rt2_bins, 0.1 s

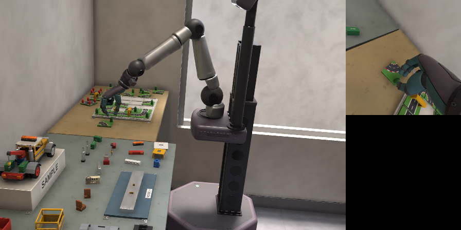R 534 227 54, 0 0 -100, 96 27 0, 20, tips 15 30 125, 23 64 126, 6 64 126, -9 40 66, -21 39 59. Base. Camera 196 1762 623, 3 -94 -34, -100 -6 6

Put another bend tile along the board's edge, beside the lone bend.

0 128 128 123 128 128 128 203 128 128 128 128 128 128 128 128 128 128 128 128 128 128 128 128 128 128
